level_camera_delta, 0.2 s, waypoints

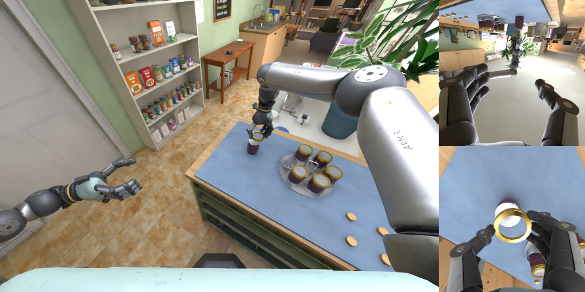R 198 513 540, 1 100 -1, 94 -1 35, 60, tips 0 -38 145, 23 34 146, 0 40 147, -23 33 146. L -293 429 262, 90 2 43, -43 -1 90, 84, tips 0 51 145, 23 -49 146, 0 -50 146, -23 -50 146. Base. Camera 1543, 0 74 67, 100 0 0

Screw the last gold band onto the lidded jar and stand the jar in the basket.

R491510504501495500485t500528493i500486497m500479496r500487497 L500500500500500500501t500500500i500500500m500500500r500500500
